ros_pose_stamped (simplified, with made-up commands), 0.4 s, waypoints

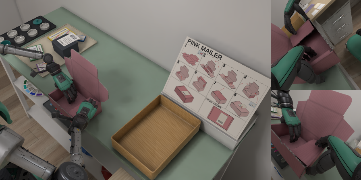R 420 -119 873, 18 38 -91, 88 34 32, 83, tips 15 -2 125, 22 95 126, 4 96 125, -11 99 120, -28 97 106. L 449 73 816, 0 -1 -100, 6 100 -1, 76, tips 15 -3 125, 20 -93 125, 3 -95 124, -13 -86 121, -28 -88 109. Base. Camera -13 -837 1947, 49 44 -75, 67 -74 0
right_pose: {position: {x: 0.4198, y: -0.1188, z: 0.8727}, orientation: {x: -0.530, y: -0.819, z: -0.216, w: 0.028}}
right_gripper: {position: 0.0826}
right_thumb: {thumb_x: 0.0154, thumb_y: -0.0024, thumb_z: 0.1246}
right_index: {index_x: 0.0217, index_y: 0.0946, index_z: 0.1259}
right_middle: {middle_x: 0.0042, middle_y: 0.0958, middle_z: 0.1254}
right_ring: {ring_x: -0.0113, ring_y: 0.0989, ring_z: 0.1202}
right_little: {little_x: -0.0278, little_y: 0.0966, little_z: 0.1064}
left_pose: {position: {x: 0.4488, y: 0.0726, z: 0.8155}, orientation: {x: 0.032, y: 0.999, z: -0.007, w: 0.003}}
left_gripper: {position: 0.0760}
left_thumb: {thumb_x: 0.0153, thumb_y: -0.0030, thumb_z: 0.1248}
left_index: {index_x: 0.0204, index_y: -0.0932, index_z: 0.1249}
left_middle: {middle_x: 0.0034, middle_y: -0.0950, middle_z: 0.1240}
left_ring: {ring_x: -0.0126, ring_y: -0.0858, ring_z: 0.1215}
left_little: {little_x: -0.0279, little_y: -0.0878, little_z: 0.1091}
base: {forward: 0.0000, left: 0.0000, turn_left: 0.000}

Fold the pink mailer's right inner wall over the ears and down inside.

right_pose: {position: {x: 0.4272, y: -0.1192, z: 0.8707}, orientation: {x: -0.534, y: -0.820, z: -0.202, w: 0.034}}
right_gripper: {position: 0.0682}
right_thumb: {thumb_x: 0.0154, thumb_y: 0.0104, thumb_z: 0.1254}
right_index: {index_x: 0.0208, index_y: 0.0893, index_z: 0.1259}
right_middle: {middle_x: 0.0045, middle_y: 0.0905, middle_z: 0.1252}
right_ring: {ring_x: -0.0122, ring_y: 0.0899, ring_z: 0.1212}
right_little: {little_x: -0.0278, little_y: 0.0916, little_z: 0.1084}
left_pose: {position: {x: 0.4462, y: 0.0771, z: 0.8056}, orientation: {x: 0.036, y: 0.999, z: 0.009, w: -0.003}}
left_gripper: {position: 0.0720}
left_thumb: {thumb_x: 0.0153, thumb_y: -0.0034, thumb_z: 0.1249}
left_index: {index_x: 0.0213, index_y: -0.0895, index_z: 0.1260}
left_middle: {middle_x: 0.0040, middle_y: -0.0906, middle_z: 0.1250}
left_ring: {ring_x: -0.0126, ring_y: -0.0859, ring_z: 0.1215}
left_little: {little_x: -0.0279, little_y: -0.0881, little_z: 0.1096}
